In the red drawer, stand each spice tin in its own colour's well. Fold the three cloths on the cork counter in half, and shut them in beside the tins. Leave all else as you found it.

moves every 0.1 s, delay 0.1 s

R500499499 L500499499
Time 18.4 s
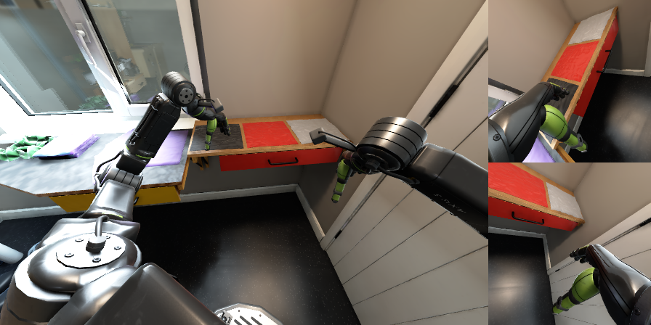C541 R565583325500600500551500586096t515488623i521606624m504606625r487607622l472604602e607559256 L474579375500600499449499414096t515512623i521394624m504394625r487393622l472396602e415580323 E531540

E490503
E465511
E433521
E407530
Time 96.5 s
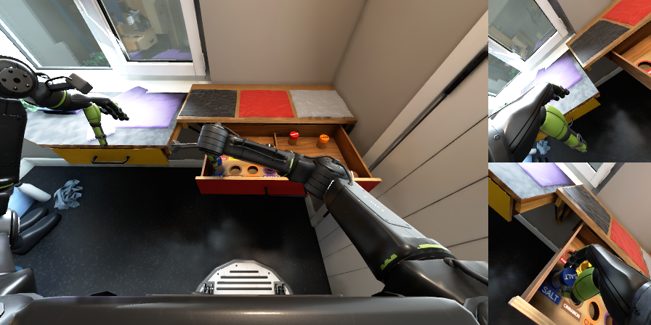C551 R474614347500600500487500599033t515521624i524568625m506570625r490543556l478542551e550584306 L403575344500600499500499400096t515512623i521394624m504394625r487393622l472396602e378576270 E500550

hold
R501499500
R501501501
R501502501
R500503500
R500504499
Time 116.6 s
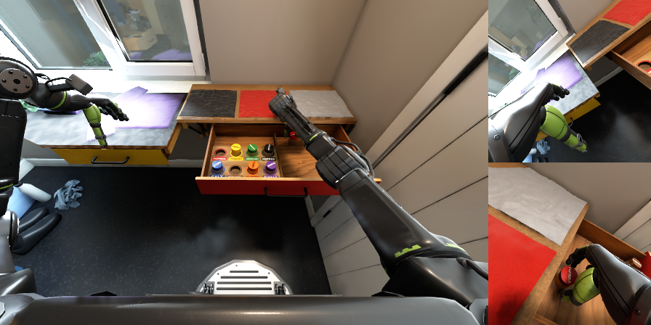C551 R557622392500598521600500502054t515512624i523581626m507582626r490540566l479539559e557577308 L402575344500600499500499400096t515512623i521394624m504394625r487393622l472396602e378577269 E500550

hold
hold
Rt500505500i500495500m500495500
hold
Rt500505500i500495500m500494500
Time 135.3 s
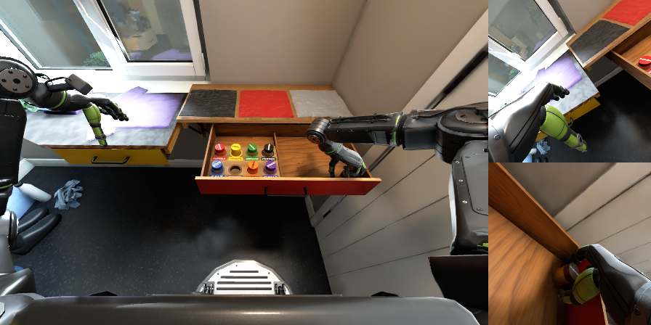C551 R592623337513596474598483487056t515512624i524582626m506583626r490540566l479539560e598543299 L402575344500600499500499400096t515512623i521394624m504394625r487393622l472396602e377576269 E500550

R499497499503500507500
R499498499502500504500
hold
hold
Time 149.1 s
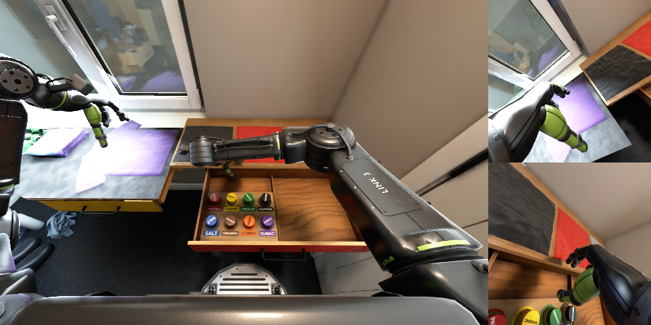C551 R491622347524597500538490592057t515511625i524583626m507582626r490540566l478539560e544562312 L403575344500600499500499400096t515512623i523395624m506394625r489457591l478453595e378577269 E500550

Ll501507468
Ll500499486
Lt500498501i500503501m500502500r500499494
R504498501500499501500 L505500502t500488501i500515501m500512500
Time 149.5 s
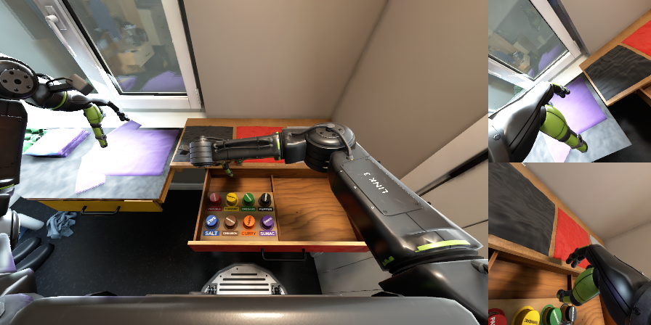C551 R491622347524597500538490592057t515511625i524583626m507582626r490540566l478539560e544562311 L403575344500600499500499400096t515512623i523395624m506394625r490460569l478461561e378577269 E500550

R508498503 L511502506t500489501
R513498507500498502500 L519505512500500499500t500487500i501511500m500512500
R517498510500496503500 L525508516t500488500i501510500m500512500
R520498511500495504500 L529510518t500493500i500504500m500511500
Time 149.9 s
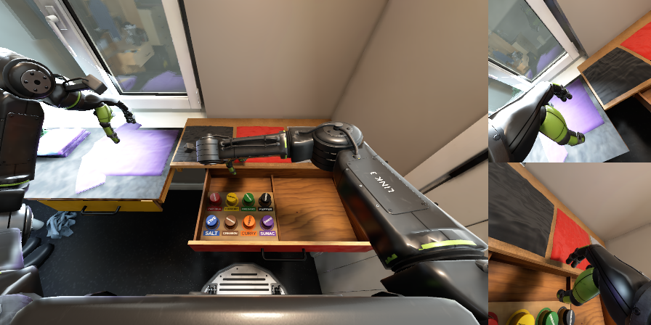C551 R496622350521598501535491593057t515511625i524583626m507582626r490540566l478539560e551561312 L410578349501600499500499400069t515496624i524412626m506410625r490460566l479461560e382579275 E500550

R521498512500495504500 L532510519501500499500t500493500i500504500m500505500
R521497513500496504500 L533511519t500497500i500501500l500499499
R521497513499496504500 L533512518500500499500t500487499i500506499m500504499r500500499l500499498
R520498513499495504500 L532513518500500498500t500498500i500501500m500501500r500501500l501500500
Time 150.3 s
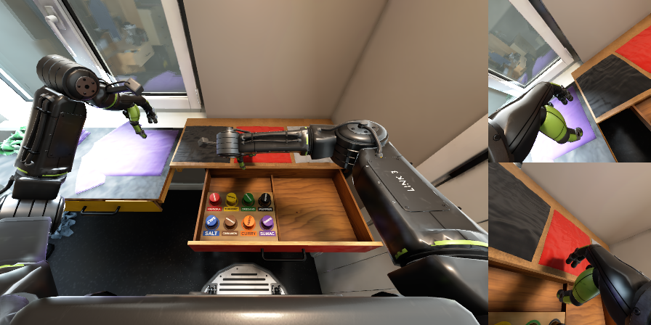C551 R504621356516599501529494595057t515511625i524583626m507582626r490540566l478539560e563560312 L423584358503600499500499400055t515487624i524417625m506416625r490460566l478461559e390582283 E500550

R520498513500495505500e525494497 L533513518t500501500i500501500m500501500r500500501
R520498513500495505500e524496496 L532513518501500499500i500499500r500500501
R521498514500495504500e523499495 L532513517501500499500
R520499514500495504500e520500495 L532514516
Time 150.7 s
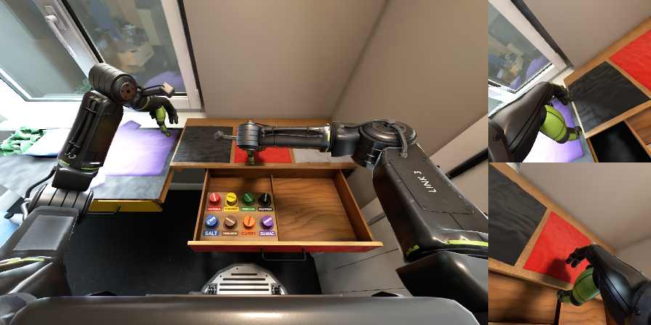C551 R512621362509600502522496597057t515511625i524583626m507582626r490540566l478539560e573559310 L437590366505600499500499400055t515488624i524418625m506417625r490460566l479461560e400585290 E500550

R519498514500496504500 L532514516501500499500
R519498515500496504500 L532514516501501498500
R520498515500495504500 L533515515
R519498514500495504500 L532515514500500499500
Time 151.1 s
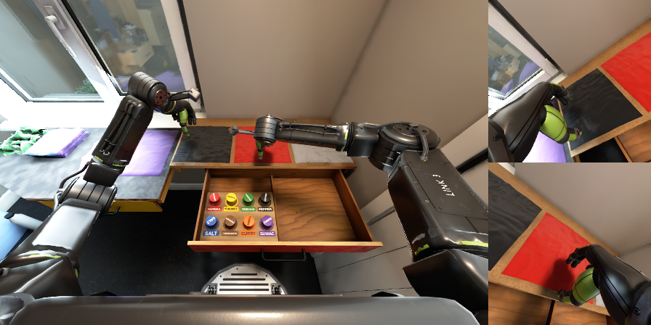C551 R520621369503600502515498599057t515511625i524583626m507582626r490540566l478539560e582559307 L450598373507600499499499400056t515488624i524418625m506417625r490460566l479461560e409587295 E500550

R518499514500495504500 L532515514
R518499515500496504500 L532516514501500499500
R518499515500496504500 L532516514501500498500
R518498515500495504500 L532516513
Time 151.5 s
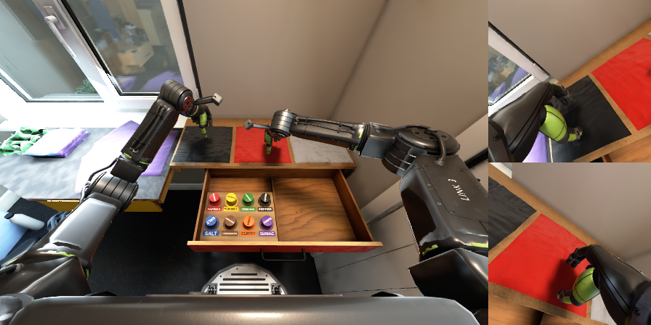C551 R528621375497600501509499600057t515511625i524583626m507582626r490540566l478539560e588560304 L464605380508600499499499400056t515488624i524418625m506417625r490460566l479461560e420589299 E500550

R517499514500495504500 L532516513501500499500
R517499515500496504500 L532516513501500499500
R516499515500496504500 L531516513
R516500516500497503500 L531517512500500499500
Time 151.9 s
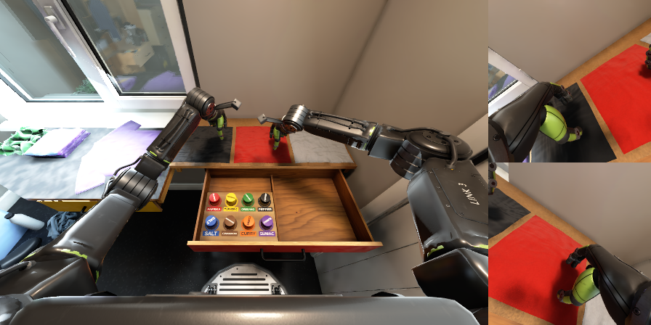C551 R535621382491600500502500600057t515511625i524583626m507582626r490540566l478539560e591560302 L478613386510600500499500400056t515488624i524418625m506417625r490460566l479461560e431589302 E500550

R515502516e497499502 L531518511
R513504515 L530518509
R512505514 L528517508
R510505511 L523513507
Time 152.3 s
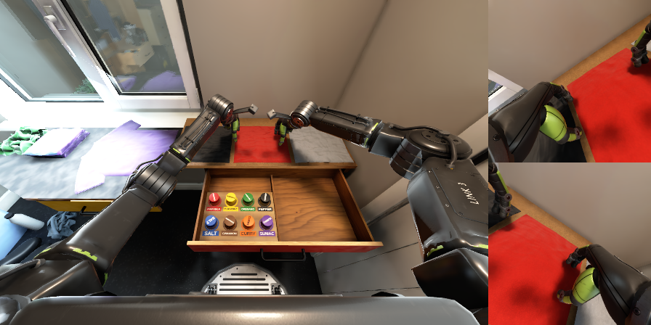C551 R541623389489599500501500600057t515511625i524583626m507582626r490540566l478539560e590560303 L491621390510599499499499400056t515488624i524418625m506417625r490460566l479461560e444587304 E500550

R507503508 L517510504
R504501504 L509506502
L503501500
R499499499
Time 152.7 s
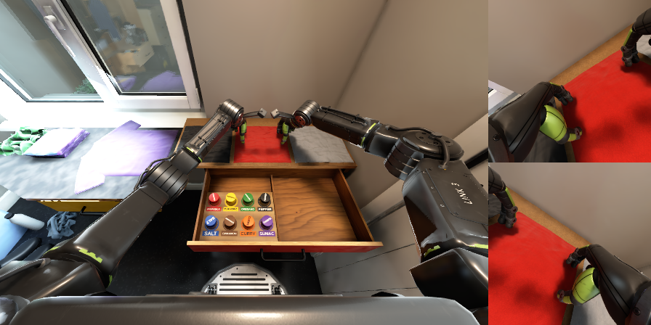C551 R543624392489599500501500600057t515511625i524583626m507582626r490540566l478539560e588561303 L496624392510600499499499400056t515488624i524418625m506417625r490460566l479461560e449586304 E500550

hold
hold
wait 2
R498498499 L498498498
hold
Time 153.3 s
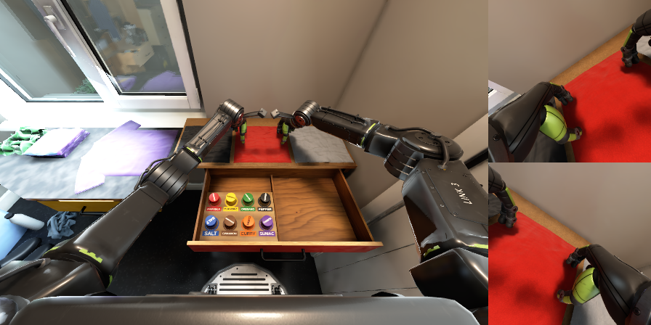C551 R543624392489599500501500600057t515511625i524583626m507582626r490540566l478539560e588562303 L496624392510599500499500400056t515488624i524418625m506417625r490460566l479461560e448586304 E500550

hold
hold
hold
Re498512499
Re498522496
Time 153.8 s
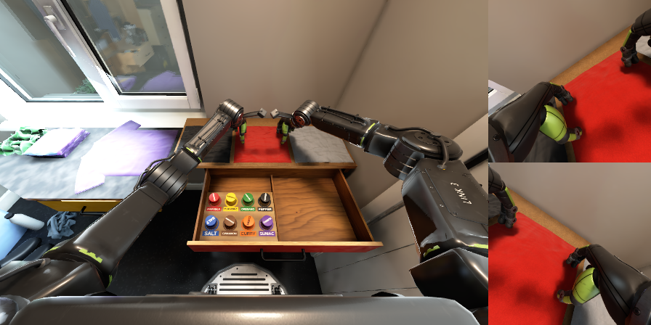C551 R543624392489599500500500600057t515511625i524583626m507582626r490540566l478539560e588563303 L496624392510599499499500400056t515488624i524418625m506417625r490460566l479461560e448586304 E500550

Re496525496
Re494524497
Re493524496
Re491523497
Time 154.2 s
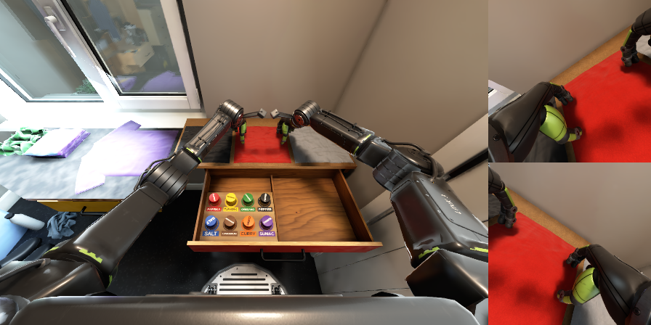C551 R543624392489599500501500600057t515511625i524583626m507582626r490540566l478539560e587574301 L496624392510599499499499400056t515488624i524418625m506417625r490460566l479461560e448586304 E500550

Re490522496
Re488522496
Re485522497
Re484521497
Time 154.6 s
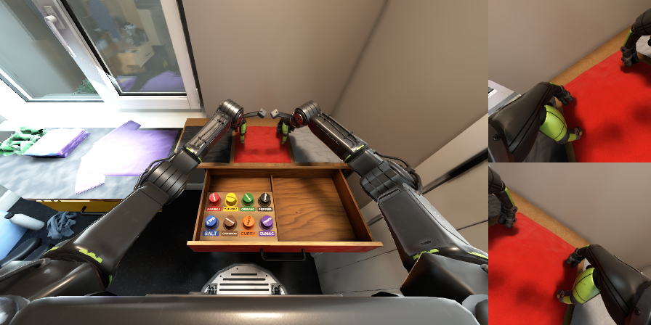C551 R543624392489599500500500600057t515511625i524583626m507582626r490540566l478539560e582583299 L496624392510599499499500400056t515488624i524418625m506417625r490460566l479461560e448586304 E500550

Re483519497
R499498499e481518497 L499498499
Re479517497
Re478515497
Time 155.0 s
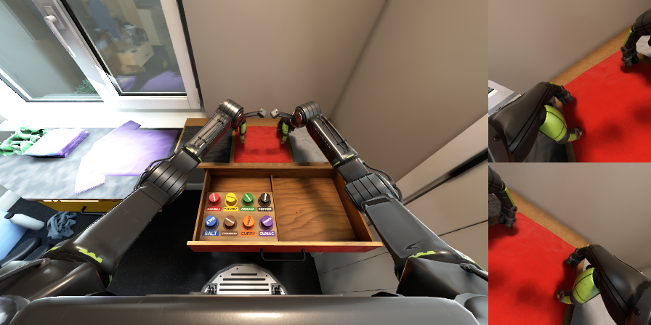C551 R543624392489599500500500600057t515511625i524583626m507582626r490540566l478539560e575592297 L496624392510599499499500400056t515488624i524418625m506417625r490460566l479461560e448586304 E500550

Re477513498
R500499499e476512498
R500499499500501499500e475510498
Re476507499
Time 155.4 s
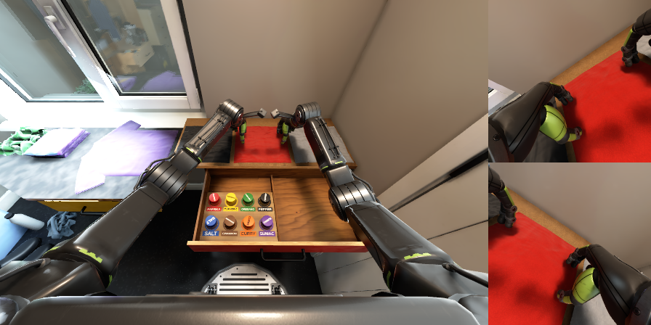C551 R543624392489599500500500600057t515511625i524583626m507582626r490540566l478539560e565597296 L496624392510599499499500400056t515488624i524418625m506417625r490460566l479461560e448586304 E500550

hold
hold
hold
R500504500502500500500 L500505500502500500500
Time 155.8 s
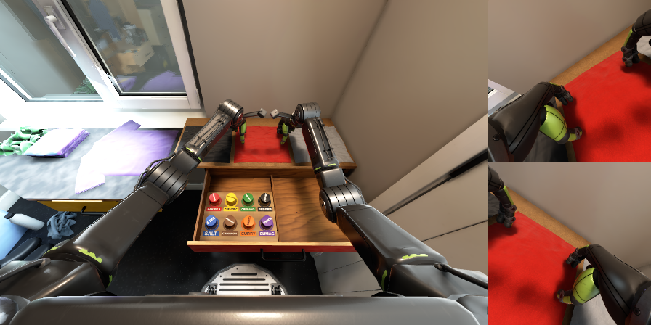C551 R543624392490599500501500600057t515511625i524583626m507582626r490540566l478539560e562598296 L496624392510599499499500400056t515488624i524418625m506417625r490460566l479461560e448586304 E500550

R499510500503500500500e507503497 L499511501503500500500
R499512499e509502497 L499512500
R500510499e507500499 L499510499
R499507499e505499500 L500507499
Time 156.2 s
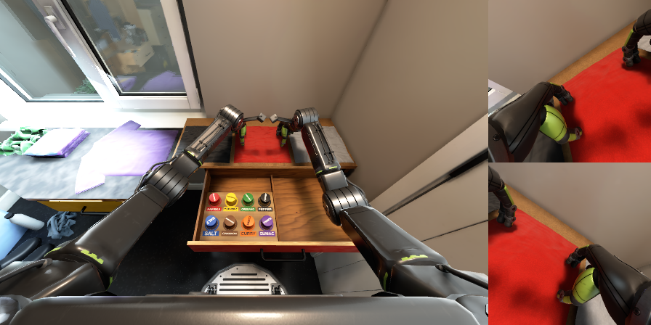C551 R543629392490599502501498600057t515511625i524583626m507582626r490540566l478539560e565599294 L496629393510599502499502400056t515488624i524418625m506417625r490460566l479461560e448588303 E500550

R500505499e505498501 L500505499
R500502499 L500502499
R500501499 L499501499
hold
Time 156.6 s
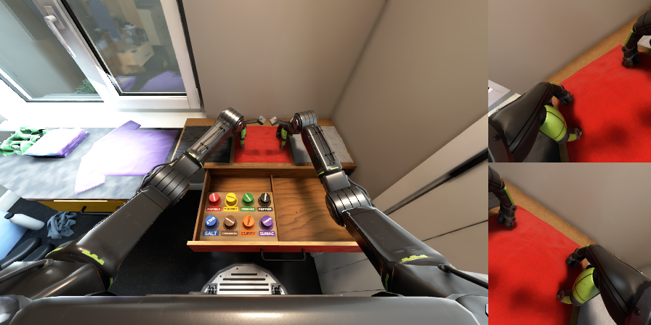C551 R543631392490599502501498600057t515511625i524583626m507582626r490540566l478539560e566599294 L496631393510599502499502400056t515488624i524418625m506417625r490460566l479461560e449589303 E500550

hold
R499500499 L500500498
R499501499m500500499 L500501499
R499502499 L499501499
hold
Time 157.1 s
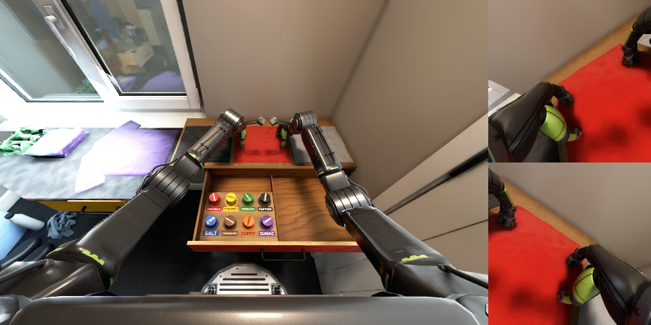C551 R543631393490599502501498600057t515511624i524583626m507582625r490540566l478539560e566599295 L496632393510599502499502400056t515488624i524418625m506417625r490460566l479461560e449589303 E500550

hold
R499501499499500500500t501501500 L500500499499500500500e500495503
R499501499498500500500 L500502499498500500500e500492504
hold
Rm500500501
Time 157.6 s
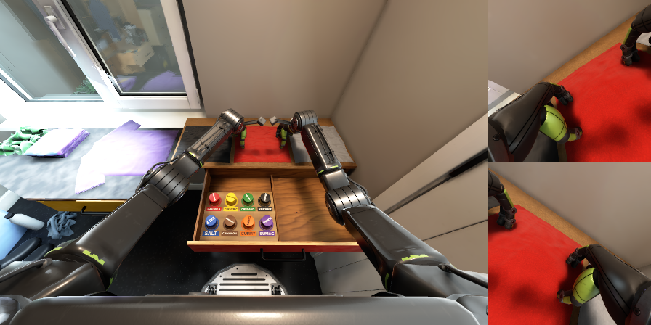C551 R543631393490599500501500600057t515511624i524583626m507582625r490540566l478539560e566598295 L496632393510600500499500400056t515489624i524418625m506418625r490460566l479461560e449587304 E500550

Rt500501500
Lm501500500
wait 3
Rm500501501 L500500499
hold
Lt499500500
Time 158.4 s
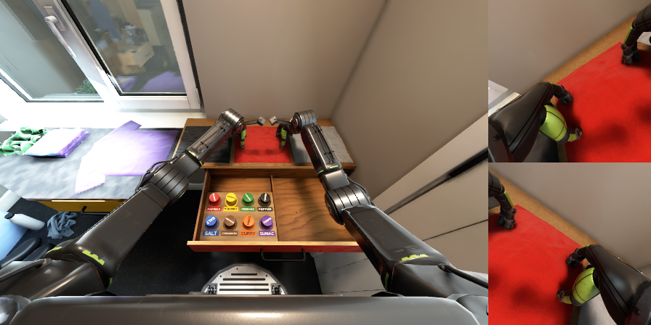C551 R543631393490599501501499600056t515512624i524583626m506582625r490540566l478539560e566599295 L496632393510600500500500400056t515489624i524418625m507418625r490460566l479461560e449587304 E500550

Lm500500501
Lt499501501
Rt500505500i500495500m500495500 L499501499t500495500i500505500m500505500
L499502499
Rt500505500i500495500m500495500 L499503499t500496500i500505500m500505500
Rt500504500i500495500m500495500 Lt500495500i500505500m500505500
Rt500504500i500494500m500495500 Li500505500m500505500
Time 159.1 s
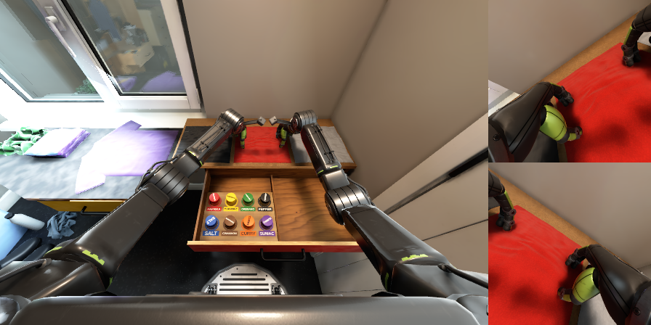C551 R543631393490599501501499600047t515517624i524577626m506579626r490540566l478539560e566599295 L496632393510600500499500400051t515488625i524423625m507421625r490460566l479461560e449587304 E500550

Rt500504500i500494500m500494500 Li500505500m500505500
Rt500504500i500494500 Lt500495500i500505500m500505500
Rt500504500i500494500m500494500 Lt500495500i500505500m499505500
Rt500504500i500494500m500494500 Lt500494500i500505500m499506500
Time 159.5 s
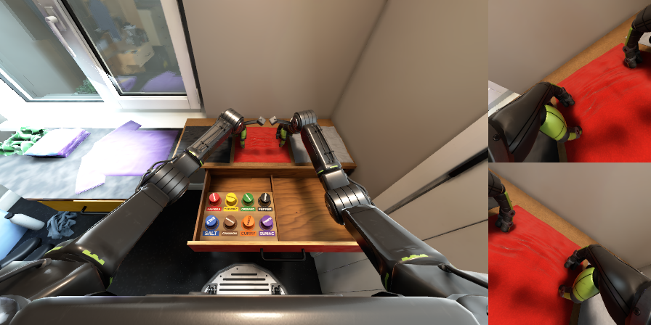C551 R543631393490599501501499600036t515521625i524570626m506575626r490540566l478539560e566599295 L496632393510600501499501400044t515486625i524430625m507424626r490460566l479461560e449587304 E500550

Rt499504500i500494500m500494500 Li500505500
R500502498t499505500i500493500m500494500 Lt500494499i500505500m500506499
Rt500505500i500493500m500494500 Lt500494499i500505500m500506499
Rt500505500i500493500m500494500 Lt500494500i500505500m500506500
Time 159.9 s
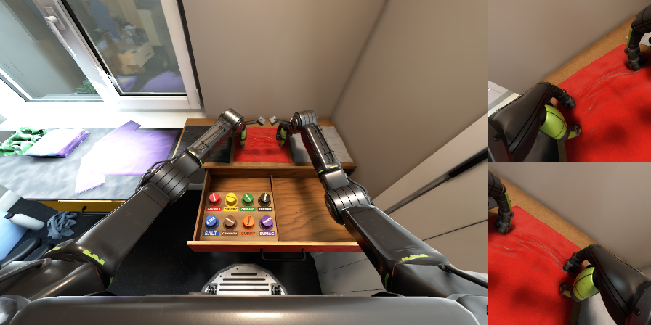C551 R543631393490599501501499600024t515527625i524562626m507570626r490540566l478539560e566598295 L496632393510599501499501400035t515483624i524436625m506429625r490460566l479461560e449587304 E500550

Rt500505500i500493500m500494500 Li500505500m500505500
Rt500505500i499493500m500494500 Lt500494500i500505500m500505500
Rt500505500i499493499m500494500 Lt500493500i500505500m500506500
Rt500505500i500492498m500494500 Lt500492500i500505500m500505500
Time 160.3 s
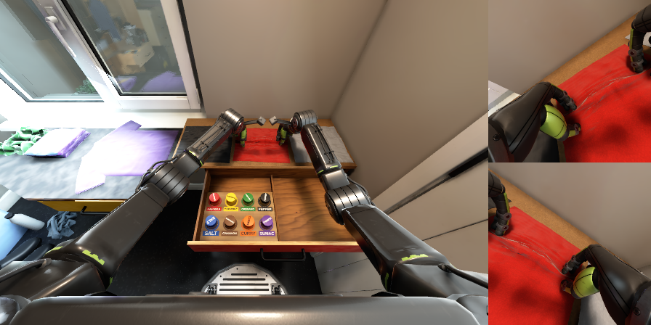C551 R543631393490599501501499600012t515533625i524553626m507564626r490540566l478539560e566598296 L496632393510599500499500400027t515480625i524442625m506434625r490460566l479461560e449587304 E500550

Rt500505500m499494500 Lt500497500i500505500m500505500
Rt500505499i500497499m499494499 Lt500498499i500506500m500506500
Rt500506499m500494499 Li500506499m500506500
Rt500507500m500494500 Li500506499m500506500
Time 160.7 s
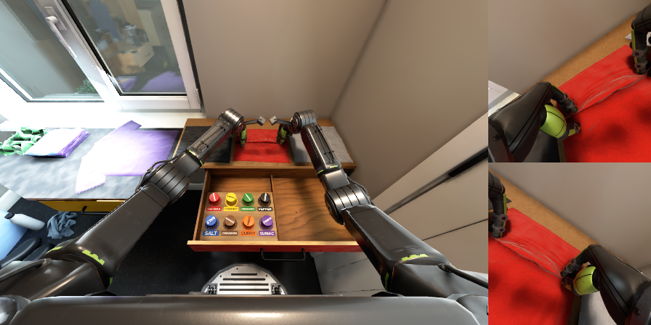C551 R543631393490599501501499600002t515536625i525548625m506559625r490540566l478539560e566598296 L496632393510599500499500400020t515479625i524449626m506440626r490460566l479461560e449587304 E500550

Rm500495500 Lm500506500
Rt500501499m500494500 Lm500506499
Rt502518493i497493497m499492496r500500499l500501499 Lm500507499
Rt504534484i494485493m498486491r500500497l501500497 Lm500507499
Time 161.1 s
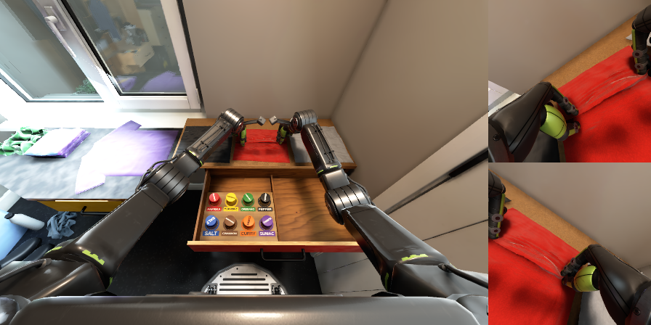C551 R543631393490599501501499600000t515537626i525549625m507554626r490540566l478539560e566598295 L496632393510600501499501400013t515477624i524455624m507445626r490460566l479461560e449587304 E500550

Rt506545473i492479489m498481487l501500497
Rt507543474m500483489r500500497l501501497 Lm499506499
Rt507541475r500500497l501501497 Lt500490498i499501499m499504498r500500499
Rr500500497 Lt502473493i496508496m498511494r500500497l500500498
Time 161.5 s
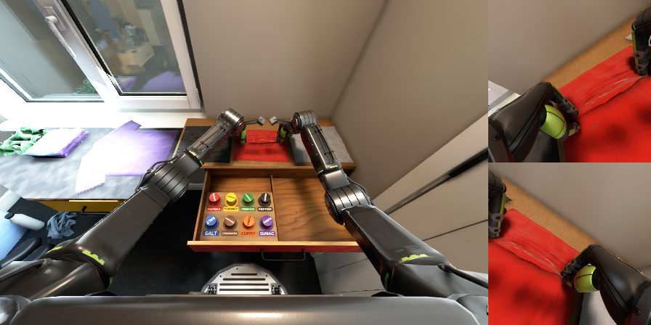C551 R543631393490599501501499600000t514542624i524548625m505552624r490540562l479540556e566599295 L496632393510599501499501400010t515477624i523455624m507449626r490460566l479461560e449587304 E500550

Rr500500497l500500498 Lt504461484i494514492m498517489l500500497
Rr500500497l500500498 Lt504463482i495513492m498517489r500500497l501500497
Rl500500498 Lt505464482r500500497l501499497
Rr500501498l500501498 Lt505464482i495513492m498517489r500500497
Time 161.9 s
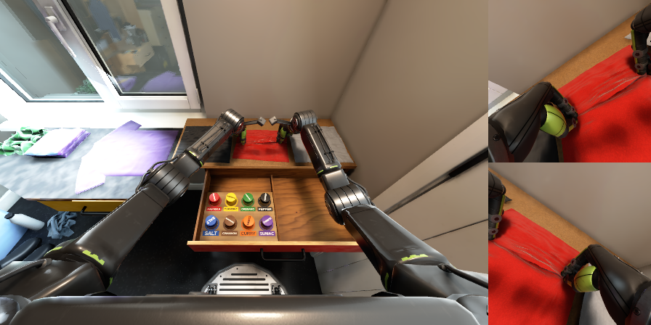C551 R543631393490599501501499600000t514543624i524548625m506552624r490540559l479540553e566598296 L496633393510599500499501400000t515466622i521459622m506454623r490460563l479461557e449587304 E500550

R500500498t506538477i493481490m499484490 Lt505463481m498518489r500500497l500500498
R500498498t504521489i497494496m500495496r500500502l500500502 Lm497519489r500500497l500500498
R501496497t501495499i500512501m500510501r500499506l500499504 Lt505463481m497519488l500500498
R501495495t501481500i500519501m501518501l500498507 Lr500499497l500499498
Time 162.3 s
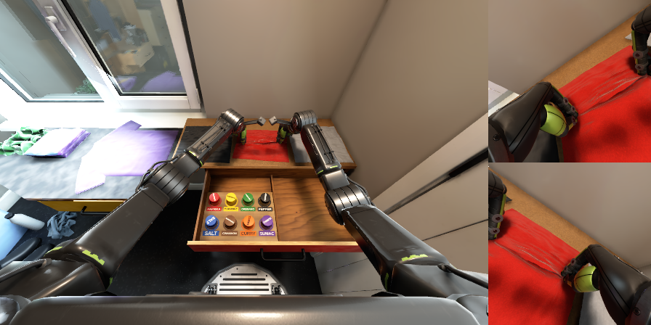C551 R543631392490599500501500600000t514543623i524550625m506553623r491541559l479540553e566599295 L496632393510599501499501400000t515464622i522458623m506455624r490460559l479460554e449587304 E500550

R500496495501500500500t501477501i500520499m500518502 Lt505464481l500499498
R499498495t500484501i499513499m500510501r500500502
R499499495501500500500t500494501i500505500r500500502e507502497 Lr500499499l500499499
R500499495502500500500t500500501m500499500
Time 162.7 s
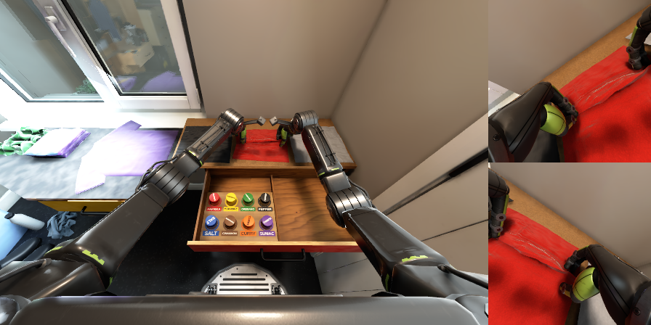C551 R543630390490599501501499600034t515523624i524571625m506571625r491540564l478539559e568600294 L496632393510600501499501400000t515463622i522457623m506455625r490459557l478459552e449587304 E500550

R500499495t500501500i500499500r499500502 Lr499498499
R499498496
hold
R500499499
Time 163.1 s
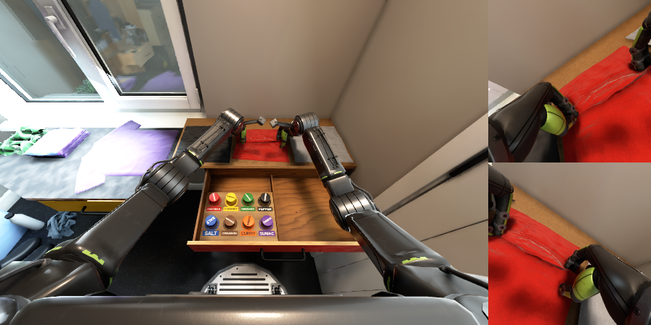C551 R543630389490599503501497600032t515523624i524570625m506570625r490540566l478539559e569601292 L496632393510600501499501400000t515463622i522457623m506455625r490457556l478459551e449587304 E500550

hold
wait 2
R499499501
R499500503
R499501502
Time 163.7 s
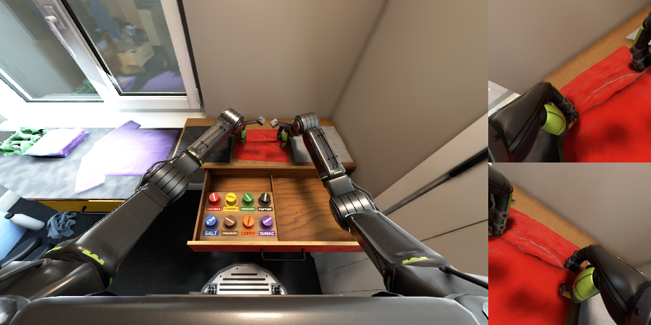C551 R543630389490599503501497600032t515523624i524570625m506570625r490540566l478539559e569601293 L496632393510600501499501400000t515463622i522457623m506455625r490457556l478459551e449587304 E500550

R499502500
R499503499
R500502499
R500502499
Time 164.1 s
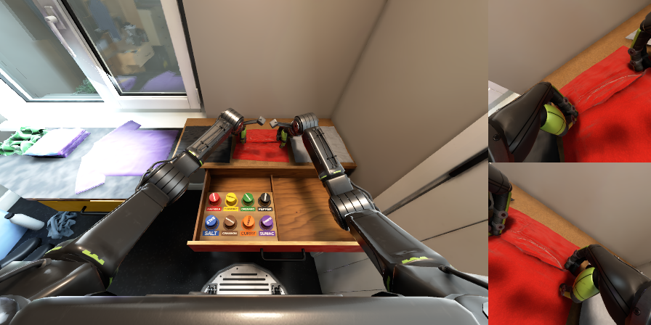C551 R543631390490599503501497600032t515523624i524570625m506570625r490540566l478539559e569601293 L496632393510600501499501400000t515462622i522457623m506454625r490457556l478459551e449587304 E500550

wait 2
Rt500504500i500496500m500495500
hold
Ri500496500m500495500
Rt500505500i500496500m500495500
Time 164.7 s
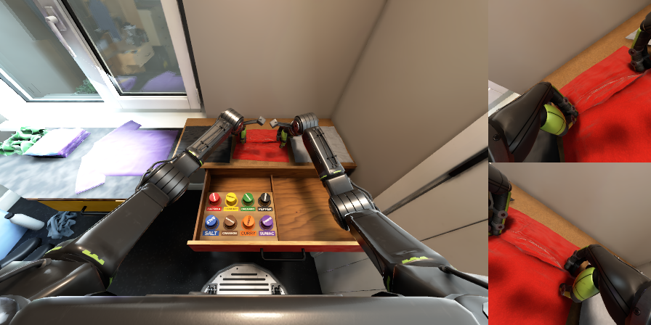C551 R543631390490599503501497600028t515524624i524567625m506566625r490540566l478539559e569601293 L496632393510600501499501400000t515462622i522457623m506454625r490457556l478459551e449587304 E500550

Ri500496500m500495500
Rt500505500i500496500m500495500
Rt500506500i500496500m500495500
Rt500507500i500496501m500495500
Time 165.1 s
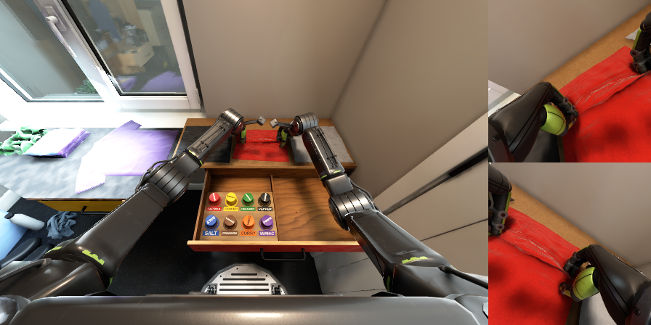C551 R543631390490599503501497600021t515526625i524562625m506561626r490540566l478539559e569601293 L496632393510600501499501400000t515462622i522457623m506454625r490457556l478459551e449587304 E500550

Rt499503499i500496500m500494499
Ri500494500m500494500
Ri500493500m500494500
Ri500494500m500495500
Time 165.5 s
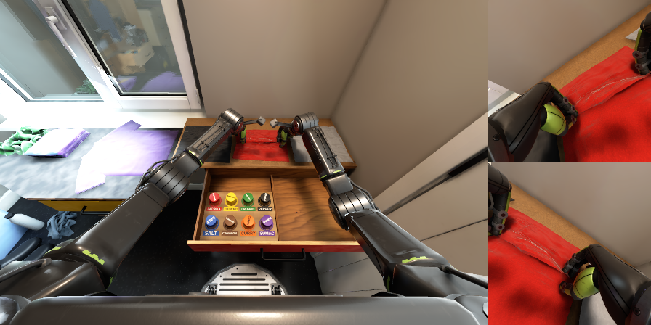C551 R543631390490599503501497600012t515528624i524555626m506554626r490540566l478539559e569601293 L496632393510600501499501400000t515462622i522457623m506455625r490457556l478459551e449587304 E500550

Ri500493499m500499500
Ri500493498
Rt502516496i498492497m499492496r500501499
Rt504531489i496487494m498485492r500500497l501501498
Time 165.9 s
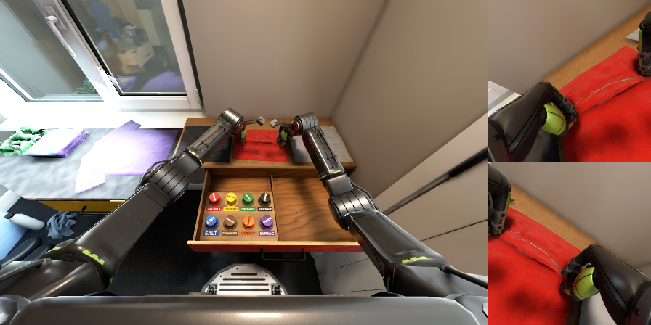C551 R543631390490599503501497600007t515529624i524548625m506553625r490540566l478539559e569601293 L496632393510600501499501400000t515462622i522457623m506454625r490457556l478459551e449587304 E500550

Rt505539480i494484491m498480488
Rt505537480i493484491m497482489r500500497l501501497
Ri493486493r500500497
Rt505530483i494485492m498485492r500500497l500500498
